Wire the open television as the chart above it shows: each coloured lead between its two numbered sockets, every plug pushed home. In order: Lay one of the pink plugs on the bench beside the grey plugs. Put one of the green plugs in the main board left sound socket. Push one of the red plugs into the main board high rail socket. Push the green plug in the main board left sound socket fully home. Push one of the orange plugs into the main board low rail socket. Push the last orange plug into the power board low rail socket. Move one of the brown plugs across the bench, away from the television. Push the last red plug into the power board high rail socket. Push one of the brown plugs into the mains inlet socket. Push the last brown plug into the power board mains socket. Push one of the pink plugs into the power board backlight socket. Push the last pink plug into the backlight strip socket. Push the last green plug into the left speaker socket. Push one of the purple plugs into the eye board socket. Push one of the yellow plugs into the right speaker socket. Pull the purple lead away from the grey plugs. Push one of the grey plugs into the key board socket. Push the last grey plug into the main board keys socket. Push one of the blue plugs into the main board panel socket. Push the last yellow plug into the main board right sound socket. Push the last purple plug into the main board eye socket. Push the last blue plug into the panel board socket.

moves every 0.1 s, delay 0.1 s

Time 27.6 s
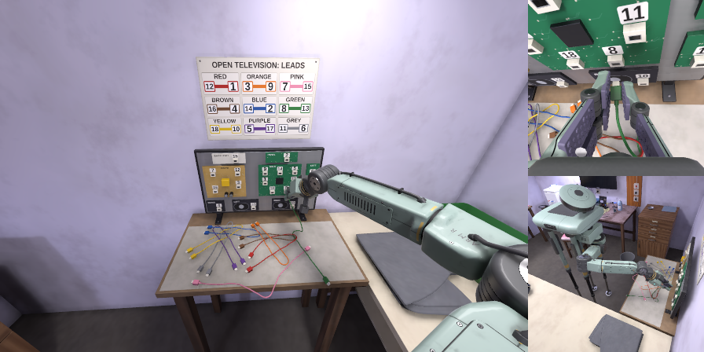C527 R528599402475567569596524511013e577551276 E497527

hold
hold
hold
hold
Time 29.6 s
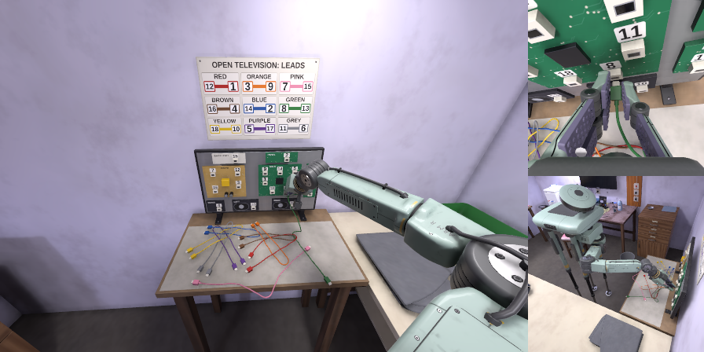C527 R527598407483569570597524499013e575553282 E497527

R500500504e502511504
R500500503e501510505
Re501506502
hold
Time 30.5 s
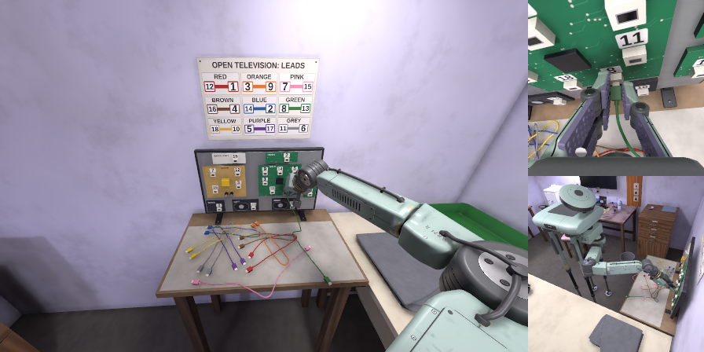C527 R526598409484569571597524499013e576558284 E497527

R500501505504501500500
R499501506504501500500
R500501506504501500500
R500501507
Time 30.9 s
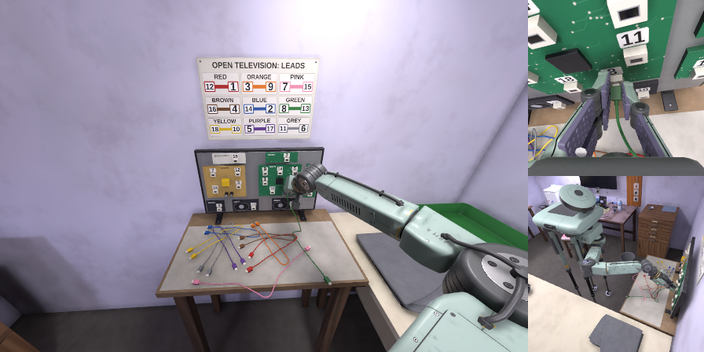C527 R526598409485565574597524499013e577559284 E497527

R500501508
R500501509
R500502509
R500502510
R500502511
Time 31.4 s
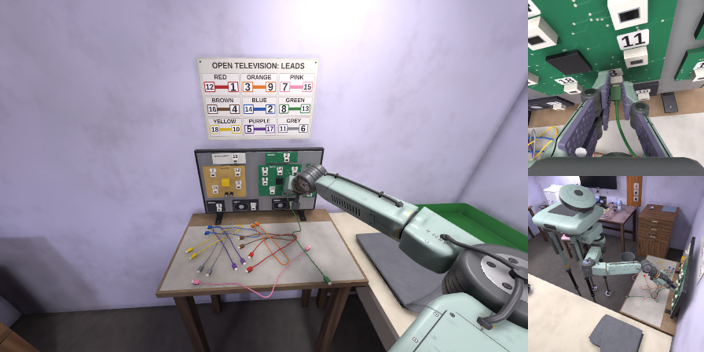C527 R526598410485565575597524500013e577559284 E497527

R500502501500500500500
hold
R500502502500501500500
hold
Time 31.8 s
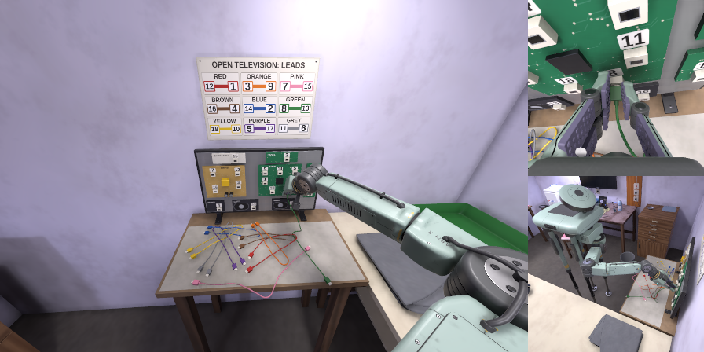C527 R526598409484564575597524500013e577559283 E497527

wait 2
R500501501
R500501501500500500510
R500501501500500500506
hold
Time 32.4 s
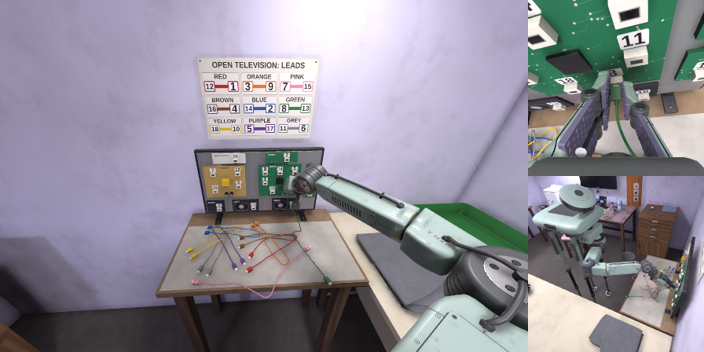C527 R526598409485564575597524500014e577559283 E497527

hold
hold
R500502501497498499500
R500502500495497498500
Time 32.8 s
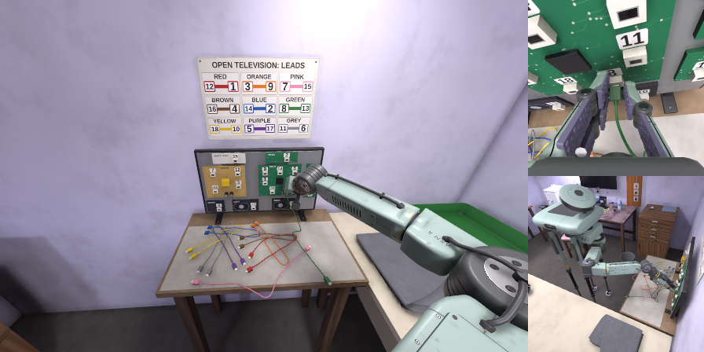C527 R526598409485564575597524500019e577560283 E497527

hold
R499501500499499499500
hold
R500501501500500500481
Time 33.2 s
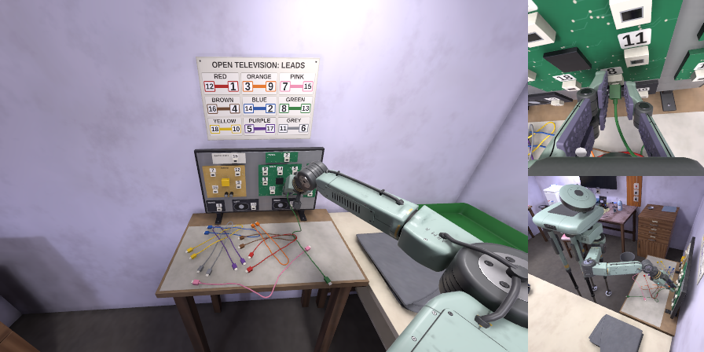C527 R526599409484568572598522502019e576559284 E497527

hold
hold
R501500500
hold
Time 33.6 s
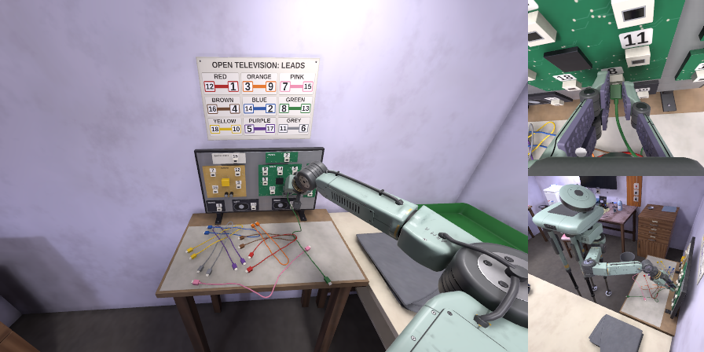C527 R526599409484568572598522502014e576559284 E497527

hold
hold
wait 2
R500501501501500500500
R500501502502500500500
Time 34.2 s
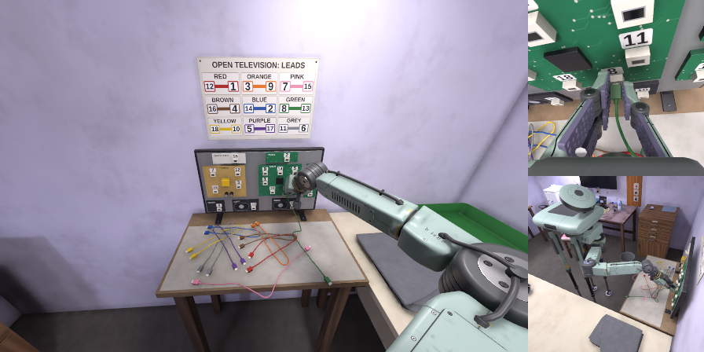C527 R526599409484568572598522502014e577559284 E497527

R500501503502501500500
R500501504502501500500
R500502505
R500502507
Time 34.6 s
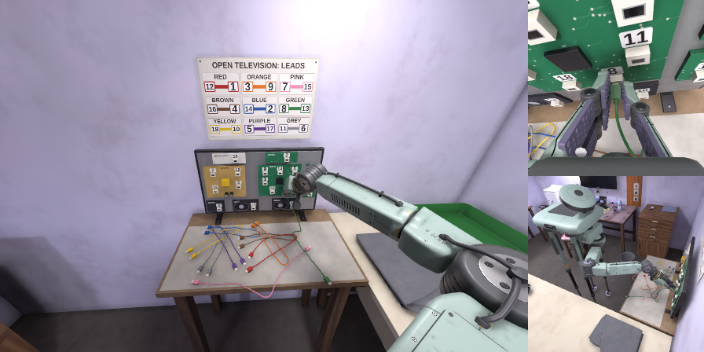C527 R526599410484566573598521502014e577560284 E497527

R500502508
R500502509e497499505
R500502510
R500502511
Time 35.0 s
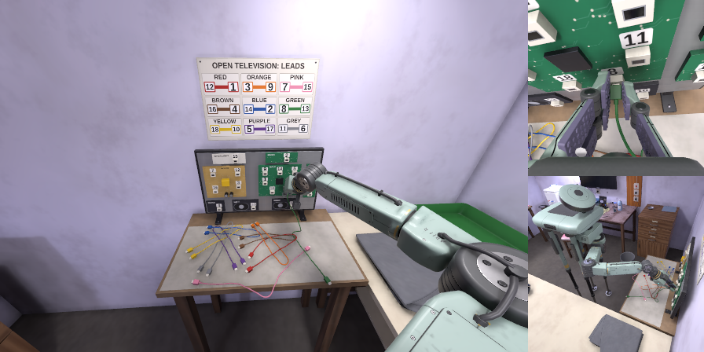C527 R526599410484567573598521502014e576559285 E497527

R500502501500500500500
R500502501501501500500
hold
hold
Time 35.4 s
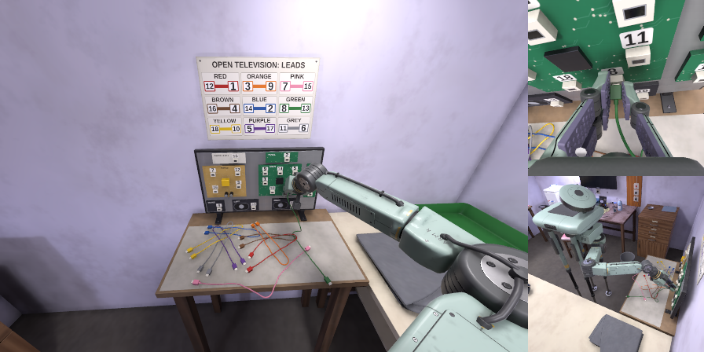C527 R526599409484566574598521502014e577559284 E497527

hold
hold
R500502501501500501500
hold
R501501500
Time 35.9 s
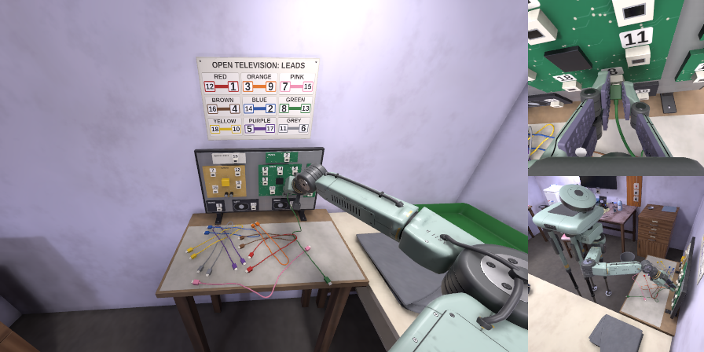C527 R526599409484565574598521502014e577559284 E497527

R501501499
hold
hold
hold
hold
hold
R501501498
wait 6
R501501499
R500501501
R500501502
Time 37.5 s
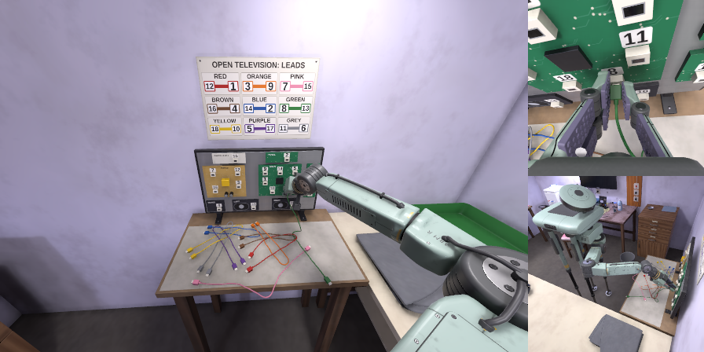C527 R526599409484565574598522502014e577560283 E497527

R500501503
R501502502
R501502501
hold
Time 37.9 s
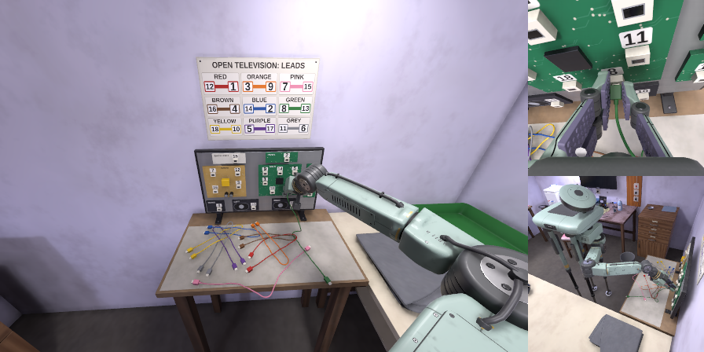C527 R526599410484565574598522502014e577560284 E497527

hold
R500500500500500500500
hold
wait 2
R500500501500500500510
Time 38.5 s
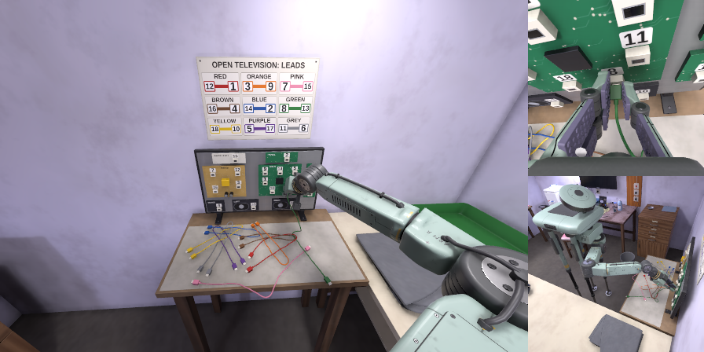C527 R526599409484565574598521502014e577560283 E497527

R500500500500500500508
hold
hold
R500500499
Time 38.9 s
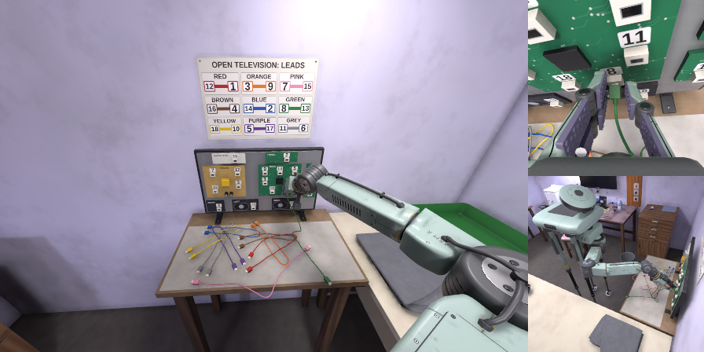C527 R526599409484565574598521502022e577560283 E497527

R501500494
R502499484
R503497471e509493474
R503496459e511491464
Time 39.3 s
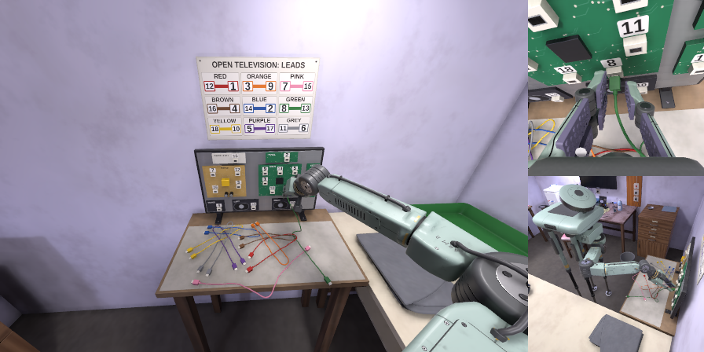C527 R527598405484565574598522502022e578560281 E497527

R502497450e513493456
R500500448499496500500e513500454
R496504453498487500500e513511458
R491506461498478500500
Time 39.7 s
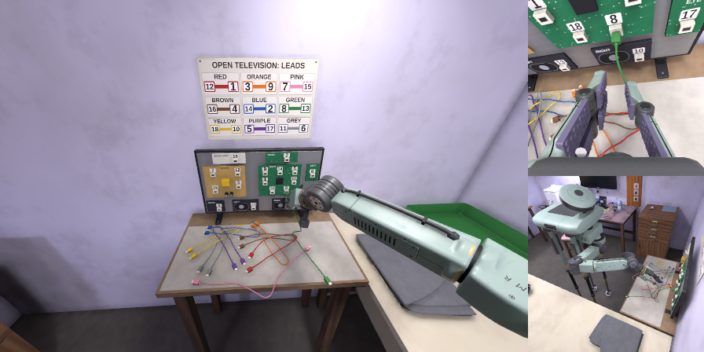C527 R527598384481565573598521506022e583557263 E497527

R486507470498469500500
R482509477498463500500
R479511480498459499500
R476512479498456499500
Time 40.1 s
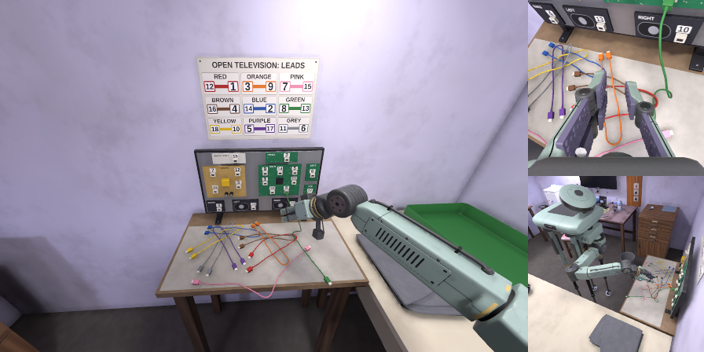C527 R521601372452567556585521547022e588573256 E497527

R475512479498455498500e493531538
R475514480499455498500e489519542
R474516482499455498500e485514547
R474518484499456498500e481509550
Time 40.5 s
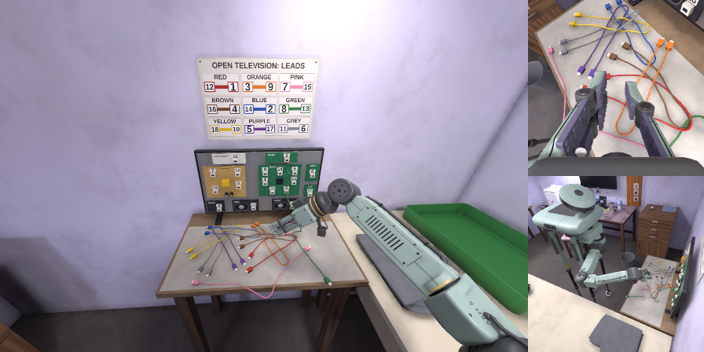C527 R512607363431570517542520589022e586588270 E497527

R473520484499456497500e476505554
R472519484500456497500e472504553
R473519484501457497500e470502549
R473520484501457497500e467500547
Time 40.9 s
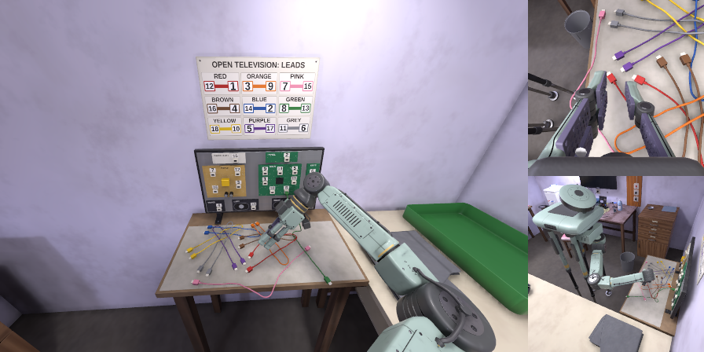C527 R500614357437573473482520596022e577591290 E497527

R478522487501465497500e472498536
R483523490501474498500e479493525
R492519495500486499500e488494514
R496513498500494500500e496499504
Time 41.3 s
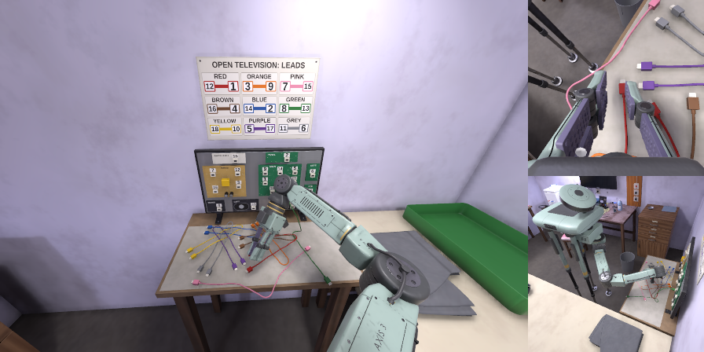C527 R492623352457575449441520578022e566590306 E497527

R499507499
hold
hold
hold
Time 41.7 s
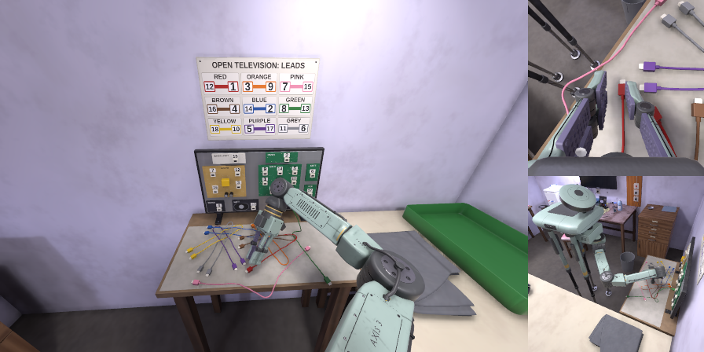C527 R492626351459575448439520577022e565590307 E497527

R498506500500500499500
R495513498
R493519497
R494519498500500499500
R496515498
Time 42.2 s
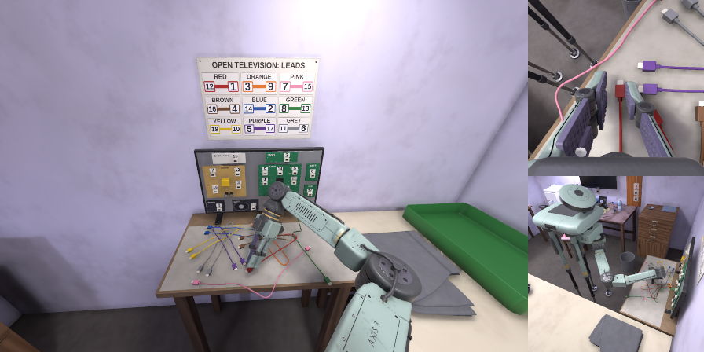C527 R490631351459575448439520577022e564593307 E497527

R498511499
hold
hold
R500504500500500500478
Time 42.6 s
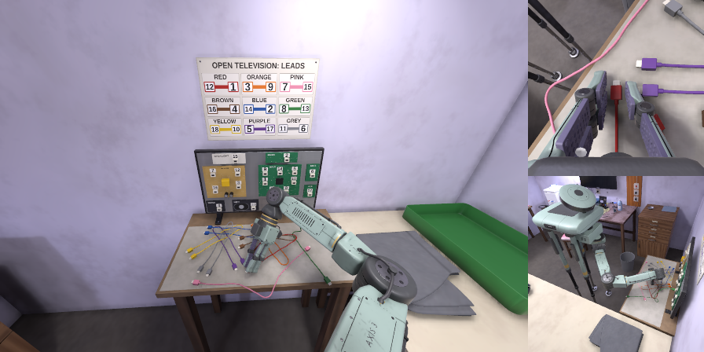C527 R489635351460575448439521577022e563595308 E497527

hold
hold
hold
R498505502
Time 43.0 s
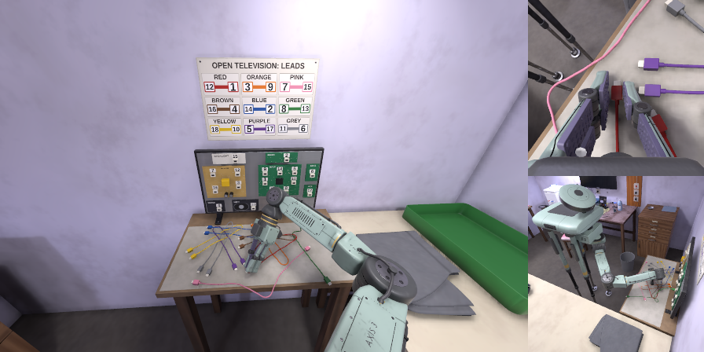C527 R489635350460575447439522576014e563595308 E497527

R498505502
R498501503e500496501
R499493503
R501485502
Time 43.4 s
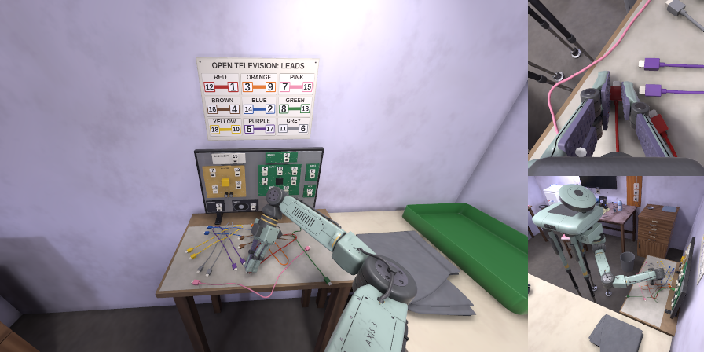C527 R489634350460575447439522576013e563594308 E497527

R502479501
R501484501
R500493501
hold
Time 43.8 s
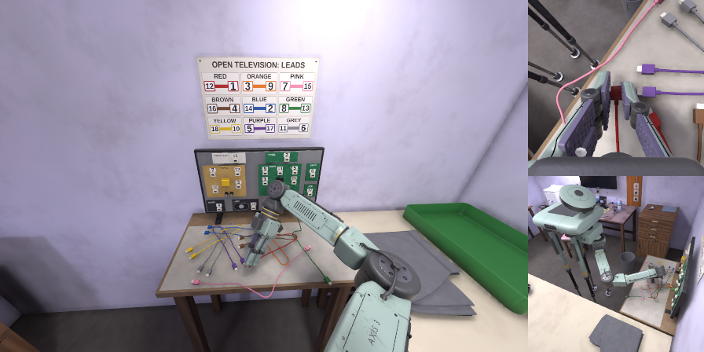C527 R489628351460575448439521577013e564591308 E497527

hold
R501493500500505500500
R501486502500513500500e511492489
R502476506500523500500e517488482
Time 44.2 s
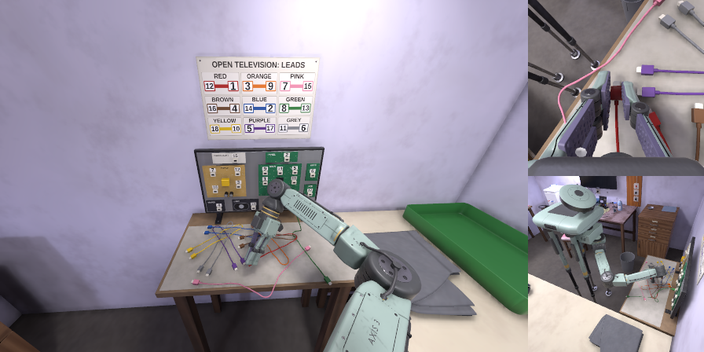C527 R490626351459575449441521578013e564590307 E497527

R503469511499532501500e522485475
R504467519499538501500e523486471
R504468524499540501500e521483470
R504468526500540501500e519480470
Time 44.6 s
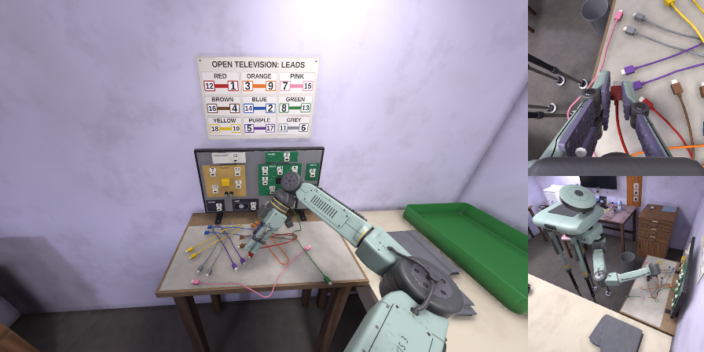C527 R491615356441575470479522595013e573584298 E497527

R504469526500541501500e516477471
R506469527500541502500e513470471
R508473527500541502500
R512474528501541501500
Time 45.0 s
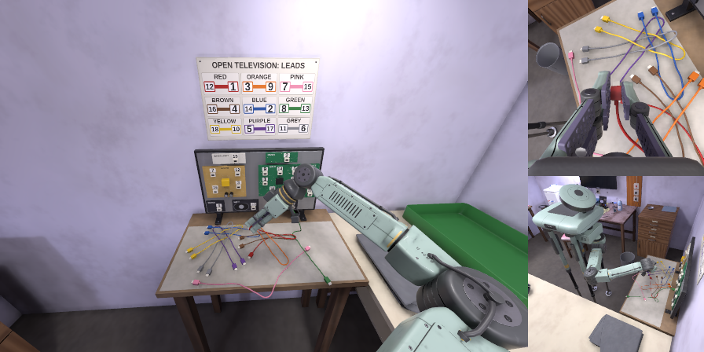C527 R492602367434574508536522591013e579574286 E497527

R516476527501541501500e499452474
R518478527501541501500e495454479
R519480529501540500500e492468492
R516484533501537500500e490483508
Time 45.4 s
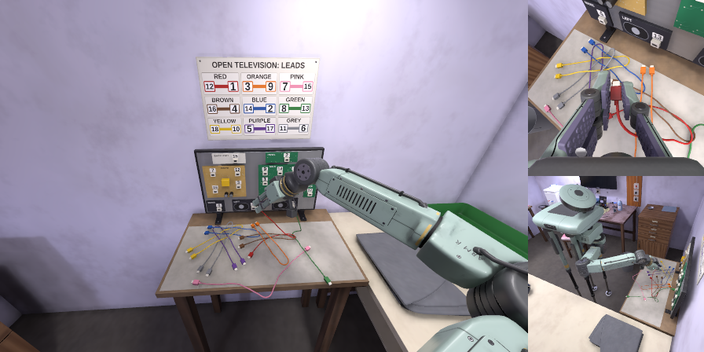C527 R499591378449573545581523554013e579556276 E497527

R512488537501533500500e488493521
R507493537501524500500e488505530
R504497535501515500500e488508530
R502501526500507500500
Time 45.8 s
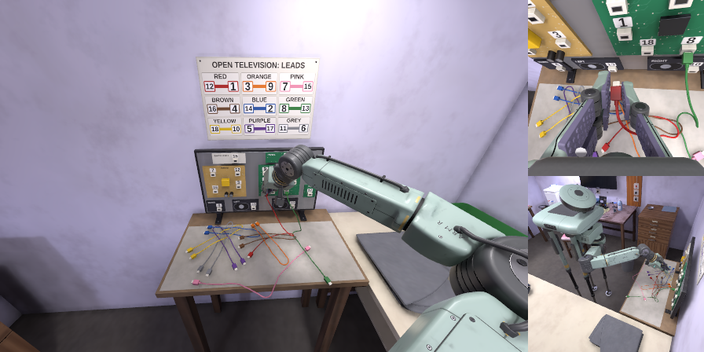C527 R504586393474573564596523513013e575553283 E497527

R500501516
R500501507
R500501503
hold
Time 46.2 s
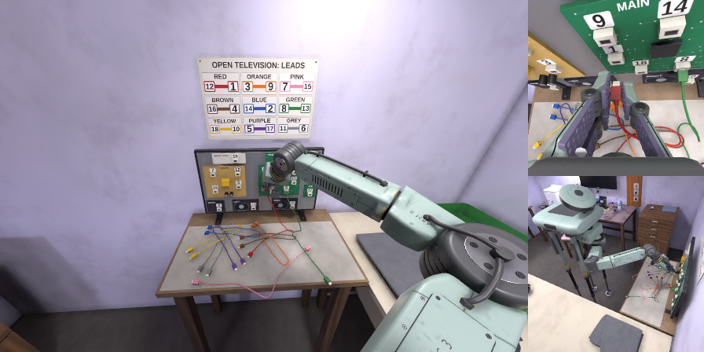C527 R504586400478573565597523507013e572555289 E497527

hold
hold
hold
hold
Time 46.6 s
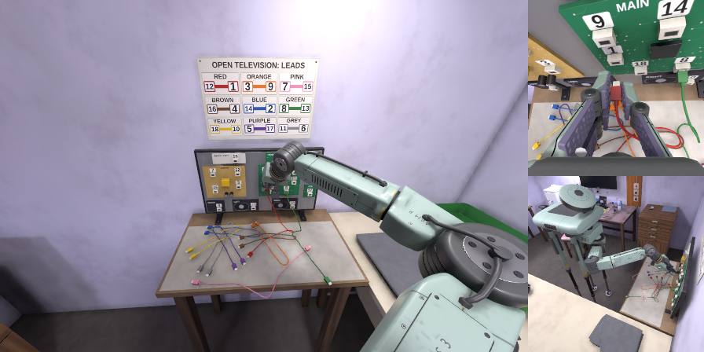C527 R504586401478573565597523507013e572555289 E497527

hold
hold
hold
hold
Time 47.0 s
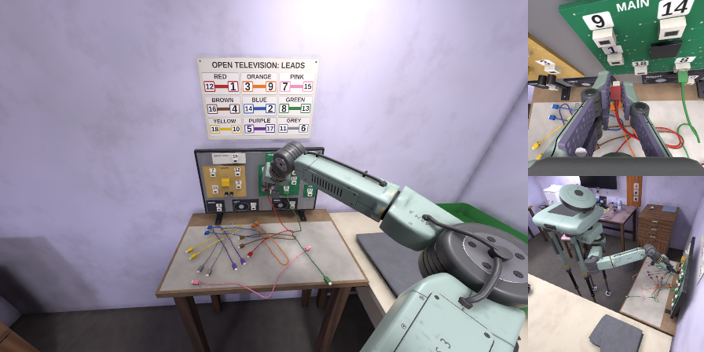C527 R504586401478573565597523507013e572555289 E497527

hold
R499499504500502499500
R498499508500503499500
R497500510
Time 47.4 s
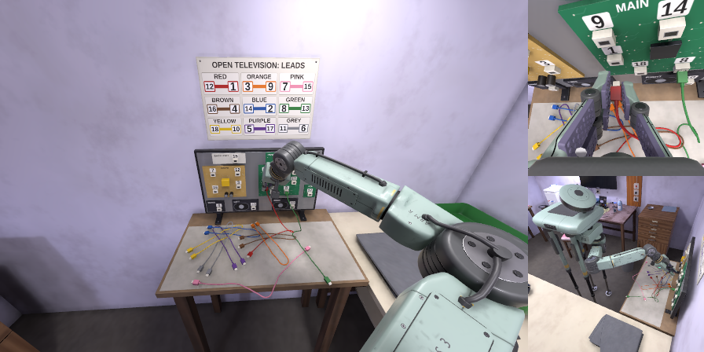C527 R504586401479573565597523506013e571554290 E497527

R499500509
R500500507
R500500506
R500500505
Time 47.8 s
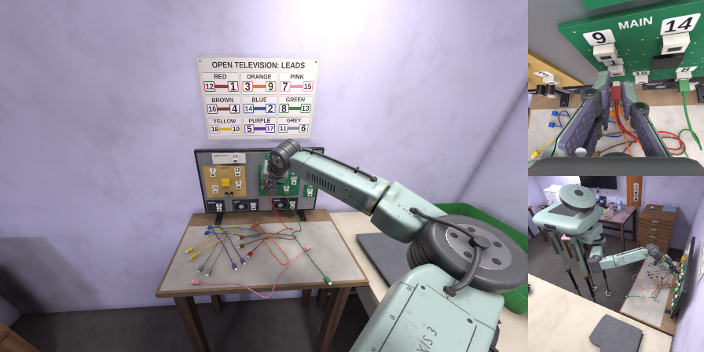C527 R503586405480573565597522505013e569554293 E497527

R500500504
R499500503
R499500503
hold
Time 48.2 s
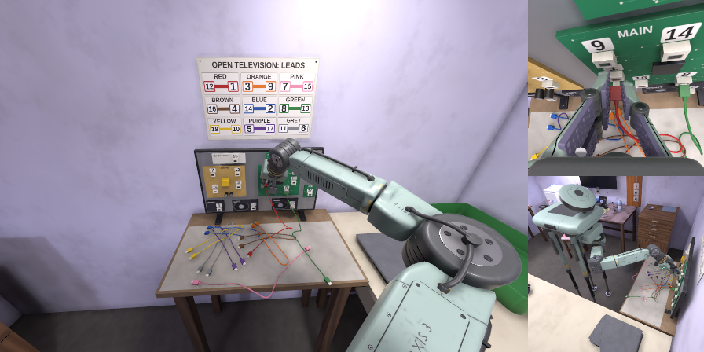C527 R503586407480573566597522504013e568555295 E497527

R500500501501500500500
R501500500
hold
hold
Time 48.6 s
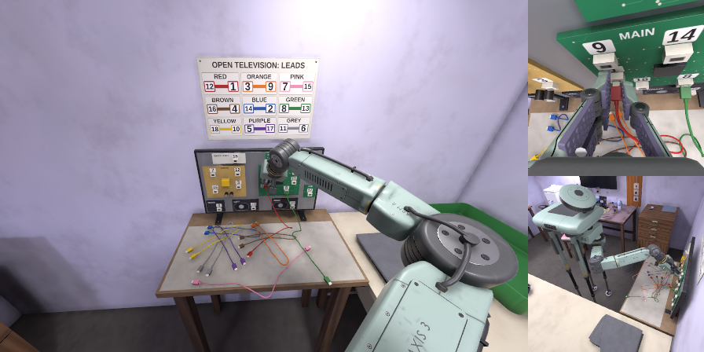C527 R503586407480572566597522505013e568555295 E497527

hold
hold
hold
hold
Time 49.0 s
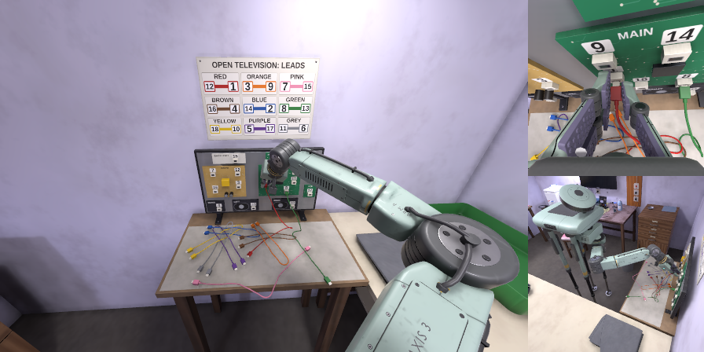C527 R503586407480572566597522505013e568555295 E497527

R499500502501500500500
R499500503502501500500
R499500503504501501500
R500500503505501501500e502498496
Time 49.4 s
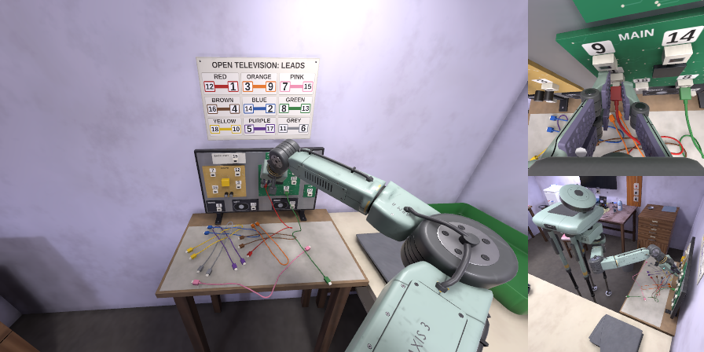C527 R503586408481572567597522504013e568555295 E497527

R500500504504501500500
R500500505503501500500
R500500506
R500500507
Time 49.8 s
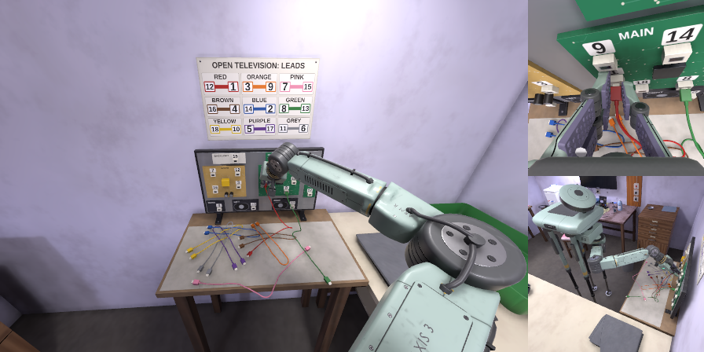C527 R503586408481569570597522504013e569554294 E497527

R500500508
R500501508
R500501509
R500501510
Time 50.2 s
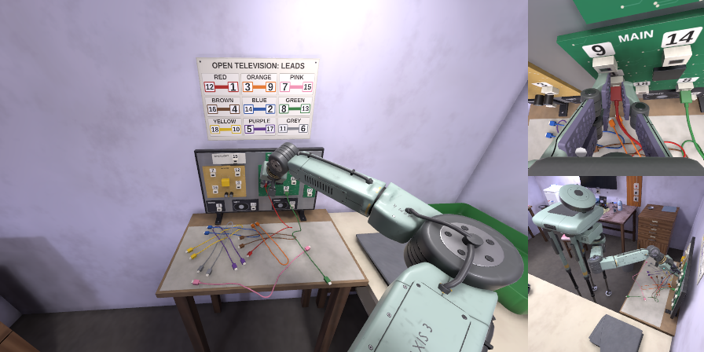C527 R503586409481569570597523505013e569555294 E497527

R500501501500500500500
R500501501501501500500
hold
hold
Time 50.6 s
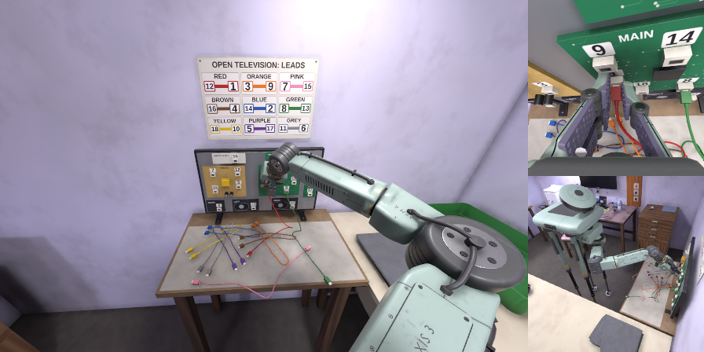C527 R503586408481568570597523505013e569555293 E497527

hold
hold
R500501504501500500500
R499501505
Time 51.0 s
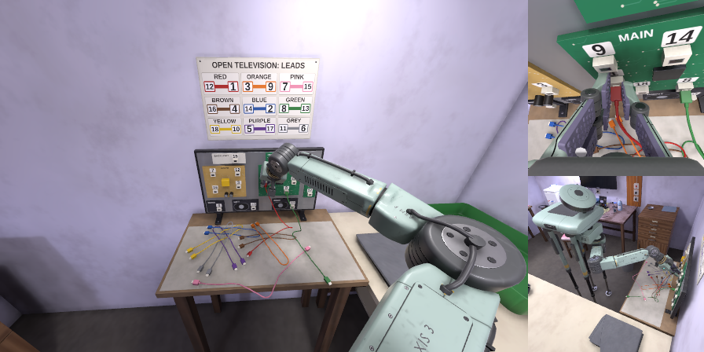C527 R503586408481568571597522504013e569555294 E497527

R499501506
hold
hold
hold
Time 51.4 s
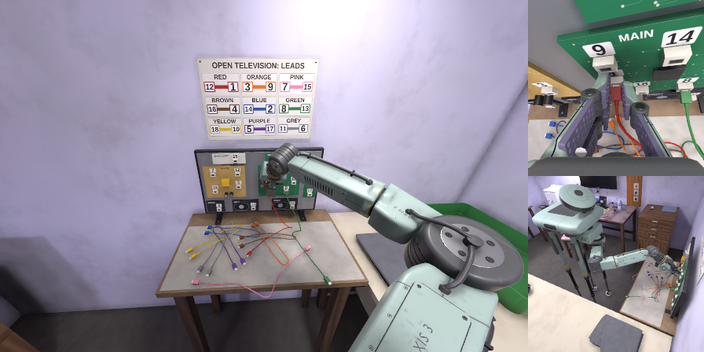C527 R503586409481568571597522505013e569555294 E497527

hold
R499501507
R499502509
hold
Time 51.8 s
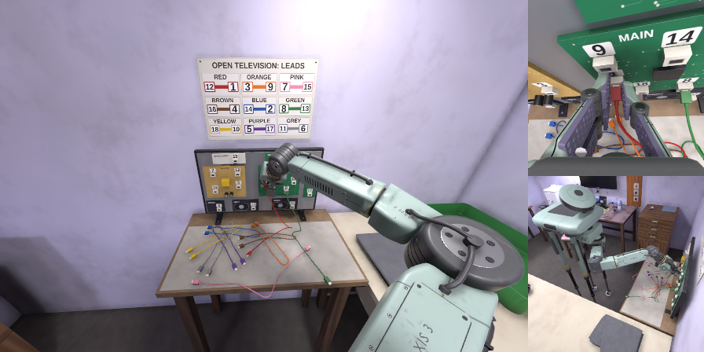C527 R503586409481568571597522505013e569555294 E497527

hold
hold
hold
hold
